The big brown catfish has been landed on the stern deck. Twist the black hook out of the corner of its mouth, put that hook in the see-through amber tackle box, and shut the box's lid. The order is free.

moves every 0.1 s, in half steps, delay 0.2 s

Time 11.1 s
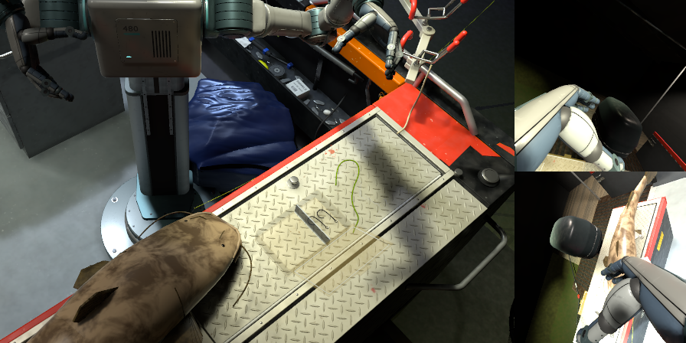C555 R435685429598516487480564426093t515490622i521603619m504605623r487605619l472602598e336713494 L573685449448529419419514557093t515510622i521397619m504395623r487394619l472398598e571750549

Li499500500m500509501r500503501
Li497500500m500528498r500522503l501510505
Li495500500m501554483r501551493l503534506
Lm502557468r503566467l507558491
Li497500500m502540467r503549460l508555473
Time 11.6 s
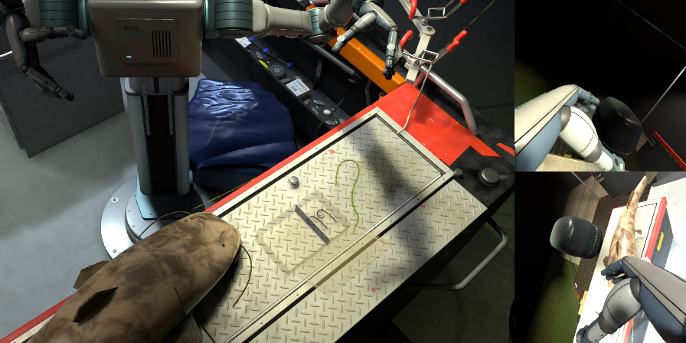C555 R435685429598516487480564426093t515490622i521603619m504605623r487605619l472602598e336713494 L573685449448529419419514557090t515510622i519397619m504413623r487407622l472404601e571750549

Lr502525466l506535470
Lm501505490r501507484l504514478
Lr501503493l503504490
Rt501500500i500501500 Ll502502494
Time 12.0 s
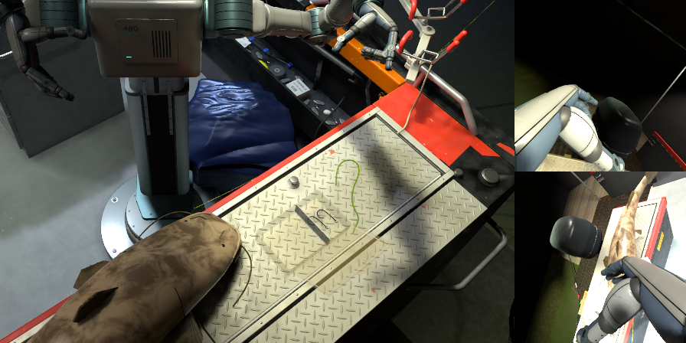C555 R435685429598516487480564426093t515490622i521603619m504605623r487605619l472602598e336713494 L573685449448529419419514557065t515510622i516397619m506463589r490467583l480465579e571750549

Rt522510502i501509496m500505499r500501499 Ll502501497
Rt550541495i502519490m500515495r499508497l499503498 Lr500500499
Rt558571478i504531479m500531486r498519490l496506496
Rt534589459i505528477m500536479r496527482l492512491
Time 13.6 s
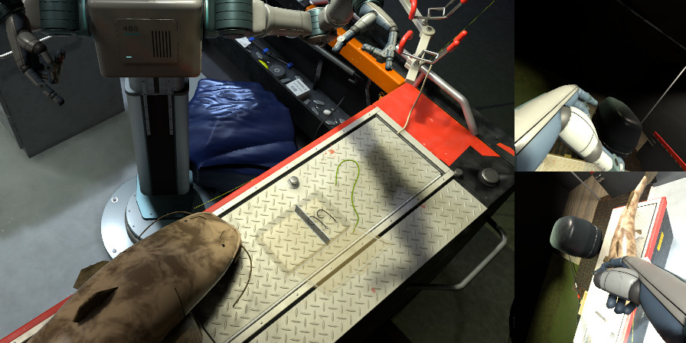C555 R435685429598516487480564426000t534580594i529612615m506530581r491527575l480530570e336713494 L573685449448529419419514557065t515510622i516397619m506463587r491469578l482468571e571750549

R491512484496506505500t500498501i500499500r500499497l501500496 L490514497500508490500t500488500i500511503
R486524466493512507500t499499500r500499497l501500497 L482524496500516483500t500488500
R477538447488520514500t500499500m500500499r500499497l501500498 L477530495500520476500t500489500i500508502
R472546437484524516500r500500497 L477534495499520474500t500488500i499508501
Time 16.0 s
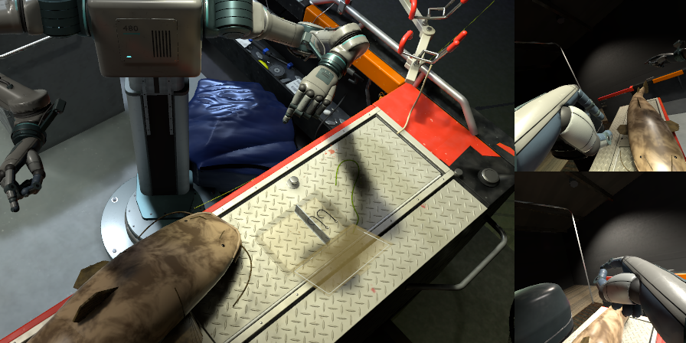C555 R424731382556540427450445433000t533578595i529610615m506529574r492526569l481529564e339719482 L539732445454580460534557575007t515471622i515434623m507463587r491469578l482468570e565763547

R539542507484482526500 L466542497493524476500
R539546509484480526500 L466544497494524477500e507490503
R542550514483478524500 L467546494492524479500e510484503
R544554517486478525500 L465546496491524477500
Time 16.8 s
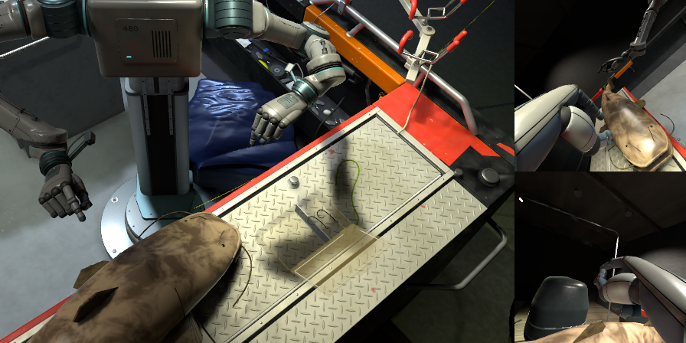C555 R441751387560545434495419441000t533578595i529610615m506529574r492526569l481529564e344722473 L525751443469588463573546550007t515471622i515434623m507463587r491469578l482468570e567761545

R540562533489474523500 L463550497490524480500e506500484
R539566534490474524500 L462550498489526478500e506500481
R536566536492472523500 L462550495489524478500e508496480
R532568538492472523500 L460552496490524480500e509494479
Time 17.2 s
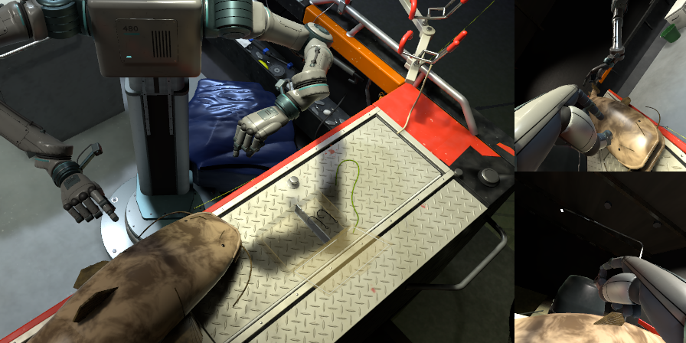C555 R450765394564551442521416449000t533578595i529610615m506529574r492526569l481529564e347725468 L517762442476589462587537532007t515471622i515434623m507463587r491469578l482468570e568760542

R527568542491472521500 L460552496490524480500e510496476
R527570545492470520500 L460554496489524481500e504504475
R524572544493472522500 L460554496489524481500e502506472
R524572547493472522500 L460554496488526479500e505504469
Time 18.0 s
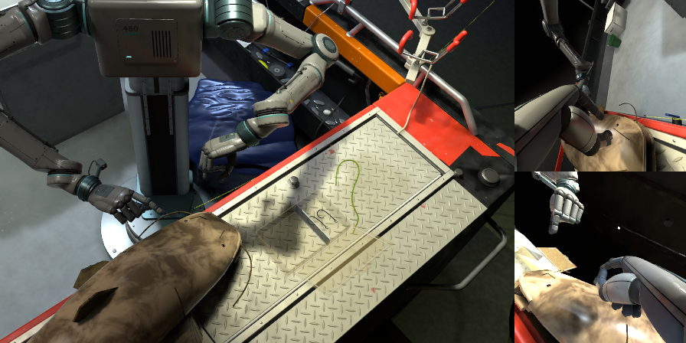C555 R462797414565566463564426479000t533578595i529610615m506529574r492526569l481529564e355729459 L499786440488587453599509491007t515471622i515434623m507463587r491469578l482468570e571761529

R502546533497482512500 L473538500492514489500e408610502
R504556537495478513500 L470546499491516487500e399604506
R505564538495478513500 L470558499492516486500e429560504
R504562527498484511500 L482558498496512491500e472520505
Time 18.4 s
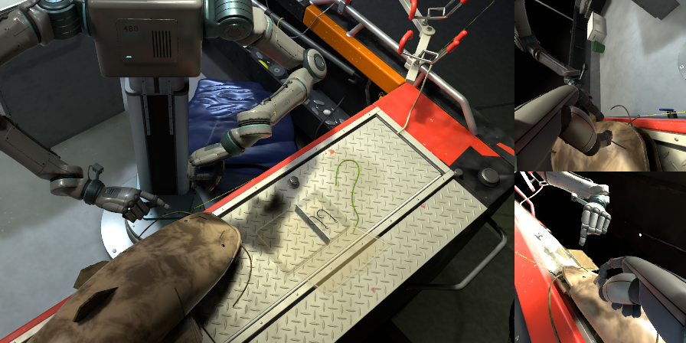C555 R463809423563572472574433492000t533578595i529610615m506529574r492526569l481529564e360730455 L493795439490585448598498478007t515471622i515434623m507463587r491469578l482468570e555779528

R503552510 L493552500e503496508
R501542504 L500544500499500498500e519486506
R500534503 L501534502e521484502
R500520500 L500518500e513490501
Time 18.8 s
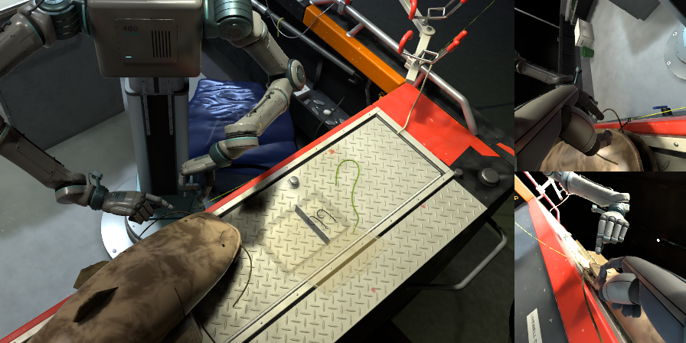C555 R464822428561576477578438501000t533578595i529610615m506529574r492526569l481529564e365735452 L490807439491584446596492472007t515471622i515434623m507463587r491469578l482468570e553781529

hold
hold
hold
L506484501e518484494
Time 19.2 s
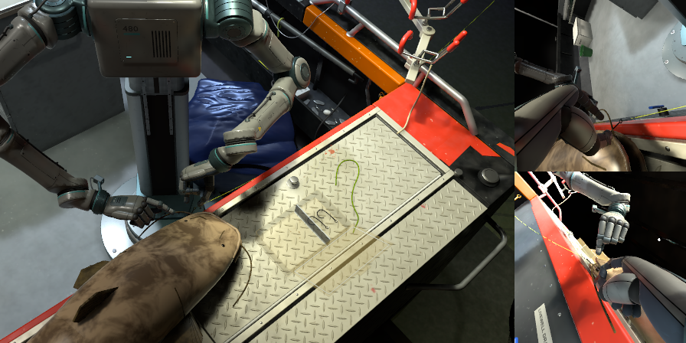C555 R464825428561576477578438501000t533578595i529610615m506529574r492526569l481529564e366737451 L490811439492584446596491472007t515471622i515434623m507463587r491469578l482468570e555779529

L511470502e529476492
L516456501e526476491
L518446502e518484494
L518452502e505496497
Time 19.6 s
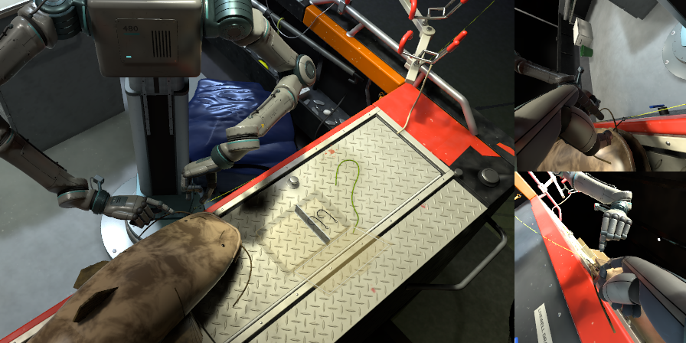C555 R464825428561576477578438501000t533578595i529610615m506529574r492526569l481529564e366737451 L492803439492583446596491472007t515471622i515434623m507463587r491469578l482468570e559776528

L513466501e494506499
L506482501e493506500
hold
hold
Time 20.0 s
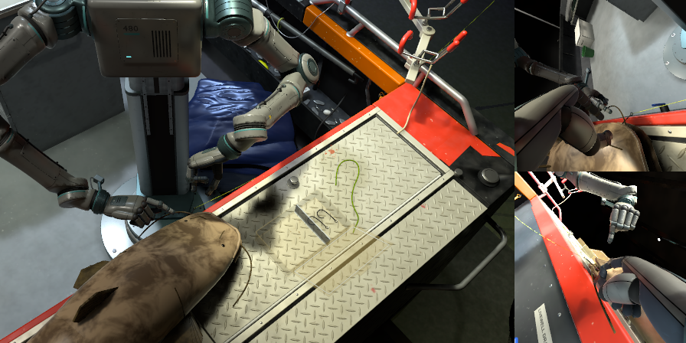C555 R464825428561576477578438501000t533578595i529610615m506529574r492526569l481529564e366737451 L495797440492583446596491472007t515471622i515434623m507463587r491469578l482468570e559775528

hold
L503502500
L508504501502498499500e510490503
L517508503502494499500e520480508
L527512503503492498500e527470513
L533512506505490497500e532460514
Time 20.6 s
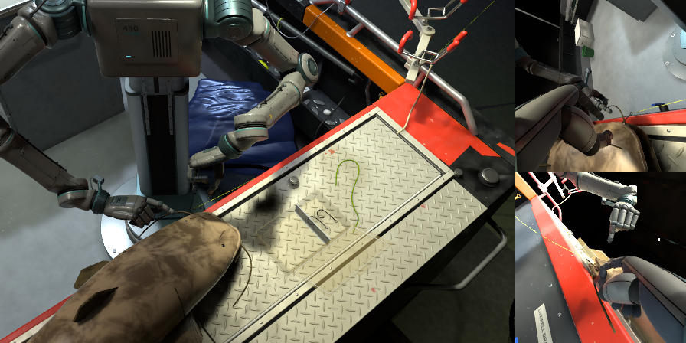C555 R464825428561576477578438501000t533578595i529610615m506529574r492526569l481529564e366737451 L497798440493584446596491474007t515471622i515434623m507463587r491469578l482468570e561773529

L538514505505490497500e539446514
L542512504504488495500e545436512
L542510504503488493500e545426507
L540508501501490494500e544416500
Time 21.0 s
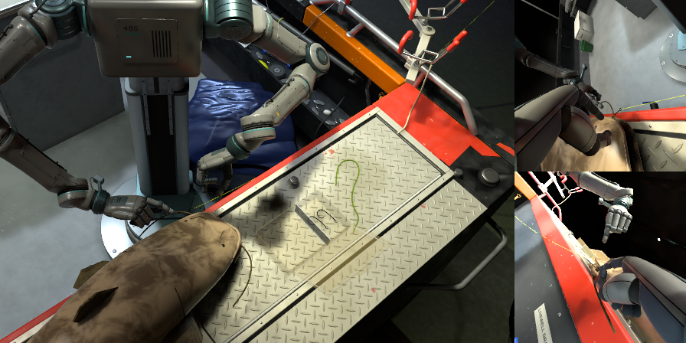C555 R464825428561576477578438501000t533578595i529610615m506529574r492526569l481529564e366737451 L504800441499586449597489480007t515471622i515434623m507463587r491469578l482468570e570762532

L535504497500492493500e542408490
L528502495500494493500e535404477
L516500491498498494500e528406467
L505498489497500495500e521404453
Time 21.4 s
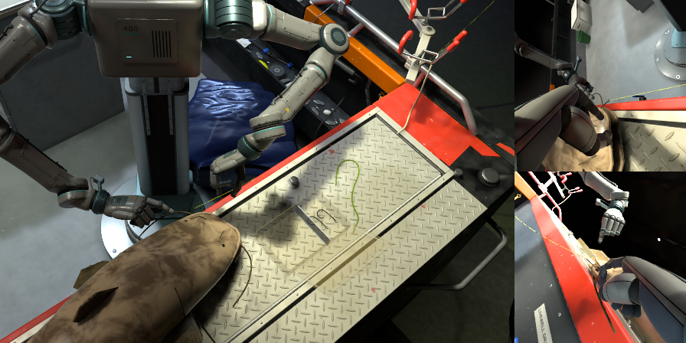C555 R464825428561576477578438501000t533578595i529610615m506529574r492526569l481529564e366737451 L513802441508586450598484488007t515471622i515434623m507463587r491469578l482468570e579743529

L491496487496502498500e512408445
L476498487496506501500e505418438
L465500488495510503500e494430433
L453502492496512505500e488438428
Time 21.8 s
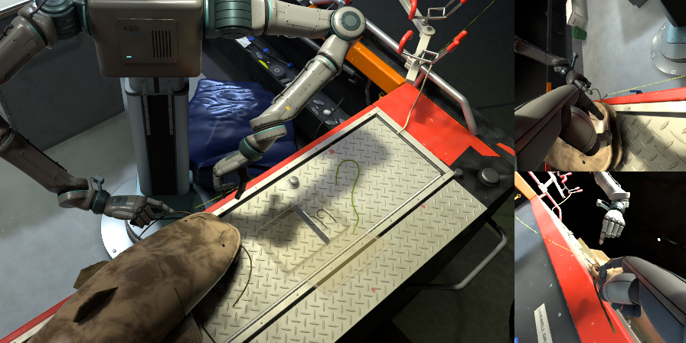C555 R464825428561576477578438501000t533578595i529610615m506529574r492526569l481529564e366737451 L512801439509585448597481487007t515471622i515434623m507463587r491469578l482468570e581722518

L445502495497512507500
L441504500497512507500
L445504505499510508500e479470444
L450504506500510510500e476478449
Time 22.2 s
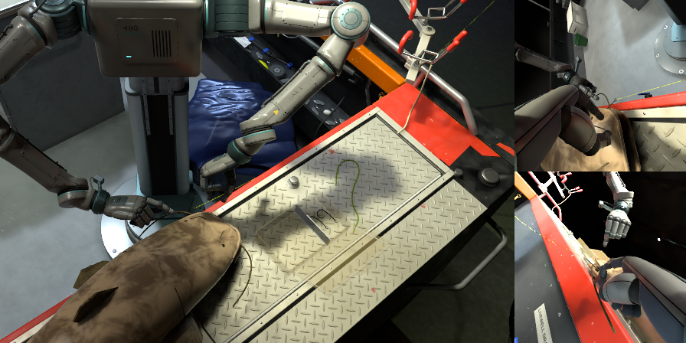C555 R464825428561576477578438501000t533578595i529610615m506529574r492526569l481529564e366737451 L501802437501584445597485479007t515471622i515434623m507463587r491469578l482468570e578711502

L456504507500508507500e479486456
L466504507501506504500e486496470
L477502506501504504500e493498483
Le498498494
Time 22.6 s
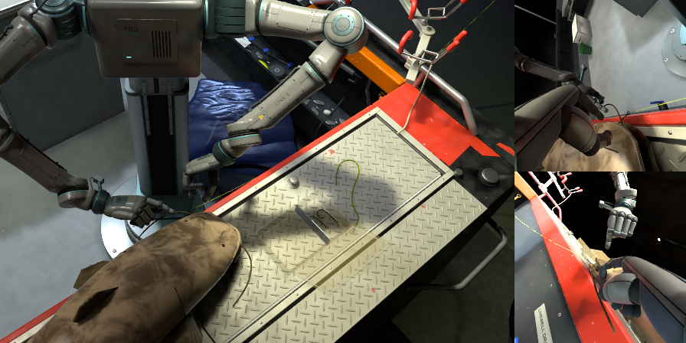C555 R464825428561576477578438501000t533578595i529610615m506529574r492526569l481529564e366737451 L490803438494584445596490473007t515471622i515434623m507463587r491469578l482468570e573707492

L498500501
hold
hold
L500502500
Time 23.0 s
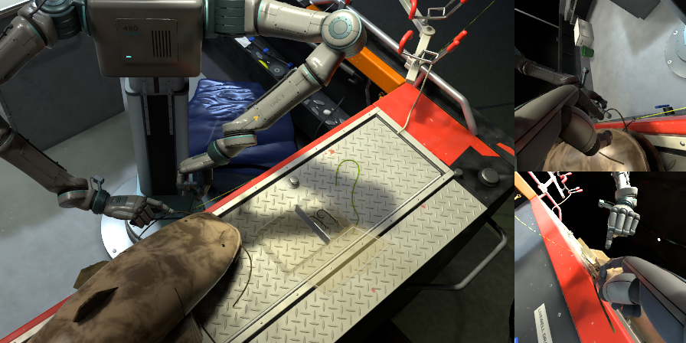C555 R464825428561576477578438501000t533578595i529610615m506529574r492526569l481529564e366737451 L488803439492584446596491472007t515471622i515434623m507463587r491469578l482468570e573707491

L503516498
L505530497
L508536497
L508532497e497520490
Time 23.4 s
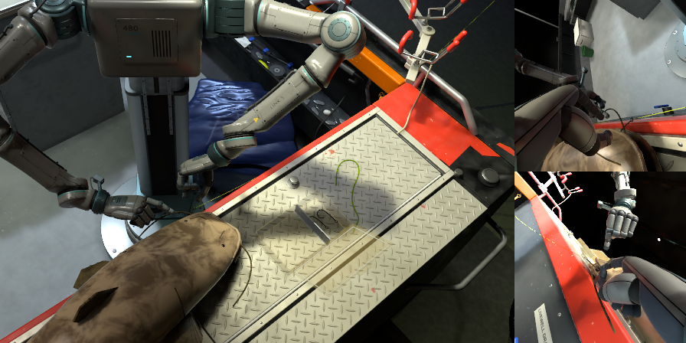C555 R464825428561576477578438501000t533578595i529610615m506529574r492526569l481529564e366737451 L489807439492584446596491472007t515471622i515434623m507463587r491469578l482468570e572708489

L503520498e502516496
Le503508500
hold
hold
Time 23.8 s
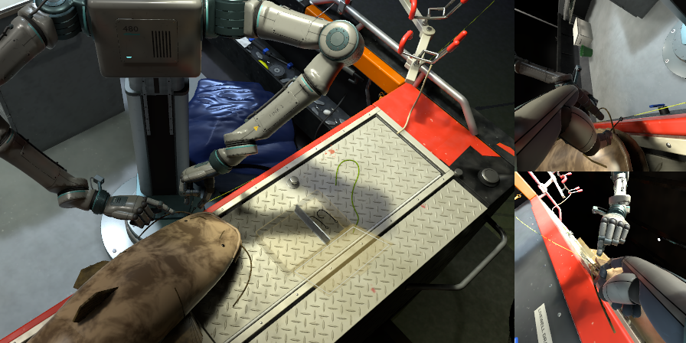C555 R464825428561576477578438501000t533578595i529610615m506529574r492526569l481529564e366737451 L490811438492584446596491472007t515471622i515434623m507463587r491469578l482468570e572711487

Le497492495
Le487478485
Le482472481
hold
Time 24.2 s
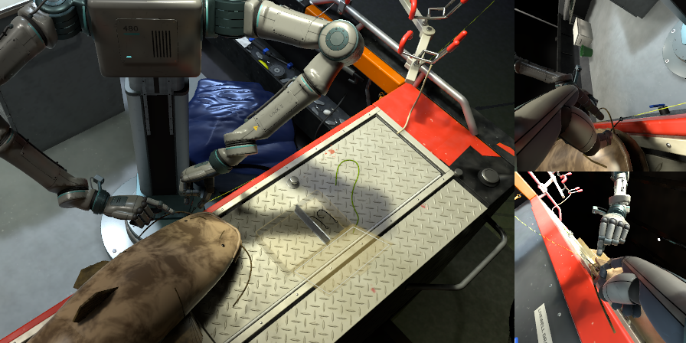C555 R464825428561576477578438501000t533578595i529610615m506529574r492526569l481529564e366737451 L490811438492584446596491472007t515471622i515434623m507463587r491469578l482468570e571709486

hold
L501500502
hold
hold
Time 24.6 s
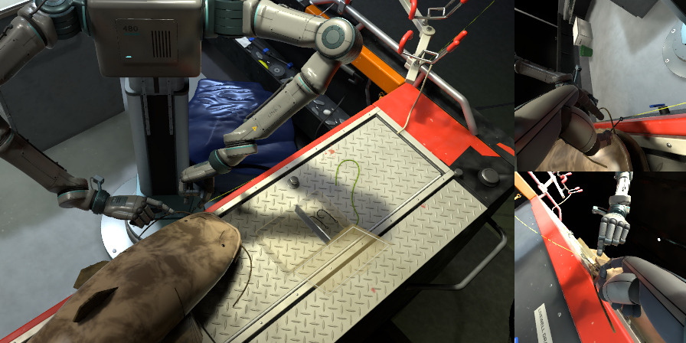C555 R464825428561576477578438501000t533578595i529610615m506529574r492526569l481529564e366737451 L490811438492584446596491472007t515471622i515434623m507463587r491469578l482468570e569707485

hold
R507506495500498500500 L496512501e473480470
R516510491 L494524499e452466446
R520512490500498500500 L497528495500498500500e454476449
R519512489 L497528495
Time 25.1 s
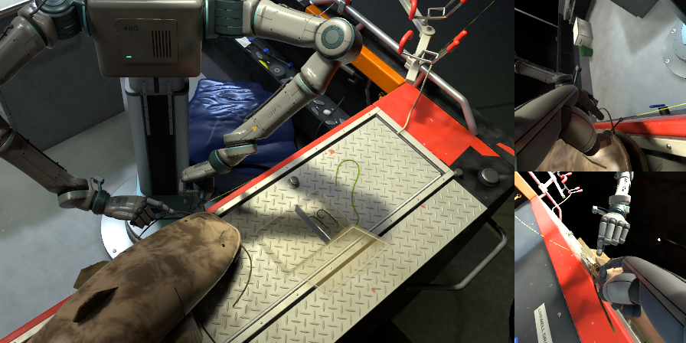C555 R465826427561576477578438501000t533578595i529610615m506529574r492526569l481529564e368738450 L489814438492584446596491472007t515471622i515434623m507463587r491469578l482468570e564703479

R517508493 L499526498
R515504497 L500524500
R514500495 L497520502
R511500495 L494516502
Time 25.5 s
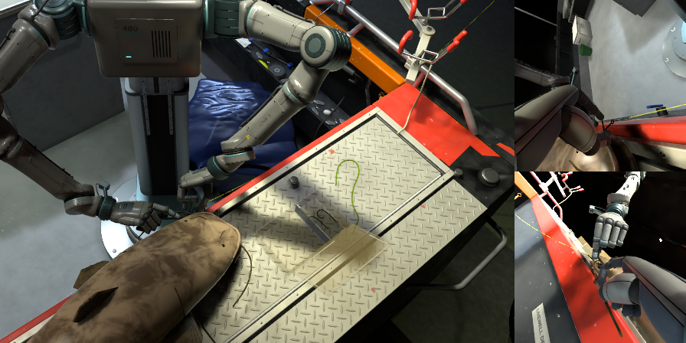C555 R469828425561576477578438502000t533578595i529610615m506529574r492526569l481529564e372739449 L489820438492584446596491473007t515471622i515434623m507463587r491469578l482468570e559704473

R511500495 L491510501
R512500496 L490502503
hold
R503498498 L498500501
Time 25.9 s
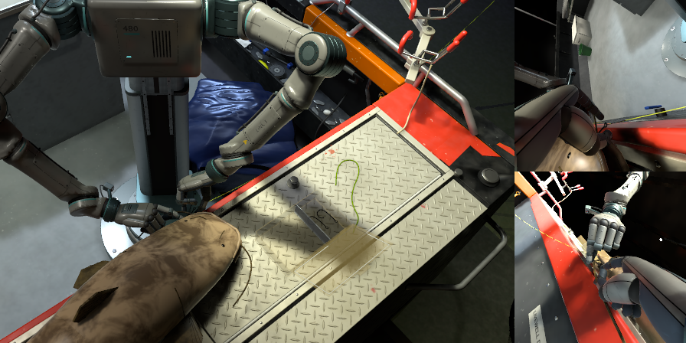C555 R471828424561576477578438502000t533578595i529610616m506529574r492526569l481529564e374740448 L487822438492584446596491473007t515471622i515434623m507463587r491469578l482468570e556704469

hold
hold
R502498499 L493500500
R506498498i499502499 L487502502
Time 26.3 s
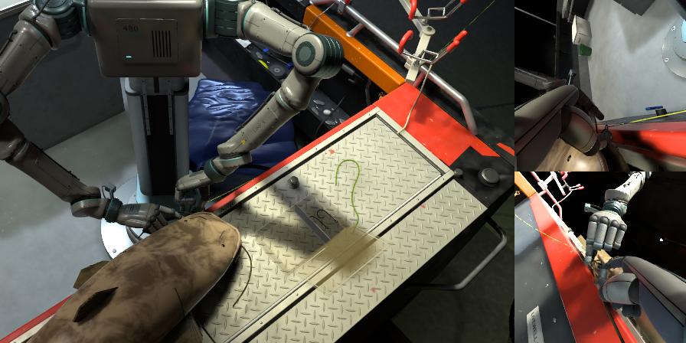C555 R472828424561576477578438502000t533578595i530608616m506529574r492526569l481529564e374740447 L487822438492584446596491473008t515472622i515434623m507463587r491469578l482468570e556704469

R508498497500500500500 L484502502
R509500496i498504499 L483502500t500495499
R512500496i498506498 L483502500t499491498
R514500495 L483502500t499488497
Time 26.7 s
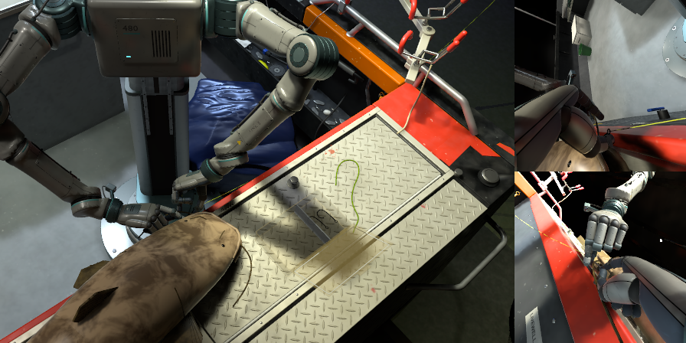C555 R473828424561576477578437503000t533578595i530606617m506529574r492526569l481529564e375740447 L484822439493584446596491473016t516480623i515434623m507463587r491469578l482468570e552703466

L486500500t499483497
Ri498508497 Lt499479496
Ri498509497 Lt498475495
Lt498472494
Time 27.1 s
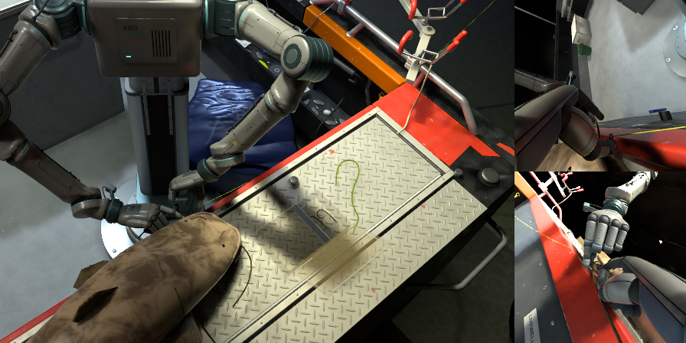C555 R473828424562575478577437503000t533578595i529605618m506529574r492526569l481529564e375740447 L483823439493584446596491473022t516485624i515434623m507463587r491469578l482468570e549703464

Ri497511495 Lt498470493
Ri497512494 L490498500t499469492
R515500497i498512494 L486498500t499469491
Ri498512494 L483498500t499468491
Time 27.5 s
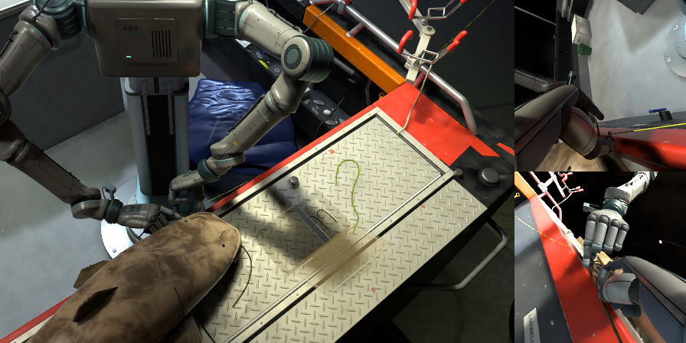C555 R473828424562575478577437503000t533578595i528606618m506529574r492526569l481529564e375740447 L483823438493584446596491474017t516481623i515434623m507463587r491469578l482468570e549703464

Ri499512493 Lt499468490
Ri500513493 L491496504t500472490
Ri500514492
Lt500479491
